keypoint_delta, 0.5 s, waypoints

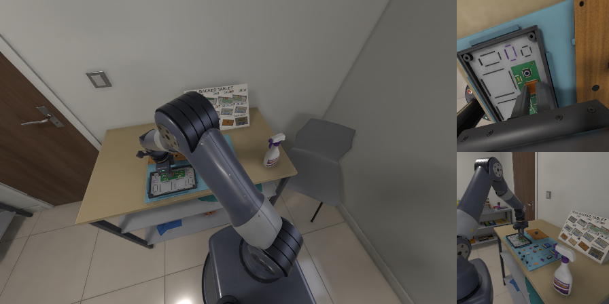R -276 645 398, 0 100 0, -25 0 97, 14. Base. Camera 675, 0 77 63, 100 0 0

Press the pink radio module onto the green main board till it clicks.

R517474503506500486498500517 B500500500
